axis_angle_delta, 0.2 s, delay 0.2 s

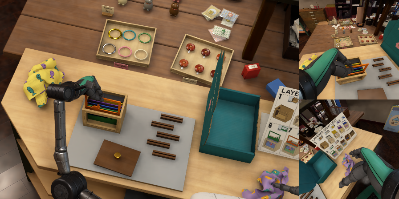R 418 -142 299, 42 63 -65, 62 -73 -31, 96, tips 15 -12 123, 21 106 124, 4 106 125, -13 107 122, -28 104 102. L 465 569 218, 18 -53 -82, -94 -35 2, 0, tips 15 -37 124, 17 -51 125, 7 -44 66, -10 -41 60, -21 -41 54. Base. Camera -384 110 1694, 52 17 -84, 43 -90 9

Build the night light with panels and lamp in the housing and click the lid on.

right position: 0.0 0.0 0.0
left position: -0.1 0.1 -0.8; rotation: -1.00 -0.03 -0.02 0.9; thumb: 0.2 -0.8 -0.2; index: 0.0 0.2 -0.1; middle: 0.0 0.0 0.0; ring: 0.0 0.0 0.0; little: 0.0 0.0 0.0
base: 0.0 0.0 0.0
